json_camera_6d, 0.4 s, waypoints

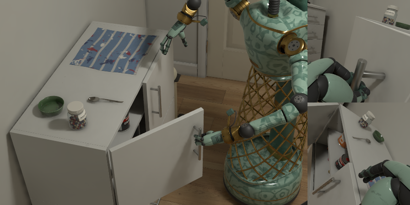R 87 -219 2080, 5 76 64, -88 33 -33, 81, tips 13 -10 103, 18 89 104, 3 90 105. L 166 133 1966, -55 -2 84, 75 -45 48, 0, tips 12 -40 102, 18 -41 105, 4 -37 103. Camera 2129, -5 -76 -64
{"right": {"position": [0.087, -0.219, 2.080], "rotation": [0.466, 0.554, -0.690, -0.883, 0.334, -0.329], "gripper": 0.081, "thumb": [0.013, -0.010, 0.103], "index": [0.018, 0.089, 0.104], "middle": [0.003, 0.090, 0.105]}, "left": {"position": [0.166, 0.133, 1.966], "rotation": [-0.370, -0.891, -0.263, 0.750, -0.453, 0.481], "gripper": 0.000, "thumb": [0.012, -0.040, 0.102], "index": [0.018, -0.041, 0.105], "middle": [0.004, -0.037, 0.103]}}

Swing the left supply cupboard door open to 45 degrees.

{"right": {"position": [0.087, -0.219, 2.080], "rotation": [0.466, 0.554, -0.690, -0.884, 0.334, -0.329], "gripper": 0.081, "thumb": [0.013, -0.010, 0.103], "index": [0.018, 0.089, 0.104], "middle": [0.003, 0.090, 0.105]}, "left": {"position": [0.173, 0.142, 1.953], "rotation": [-0.362, -0.897, -0.253, 0.765, -0.441, 0.470], "gripper": 0.000, "thumb": [0.018, -0.066, 0.086], "index": [0.015, -0.016, 0.090], "middle": [0.005, -0.028, 0.098]}}
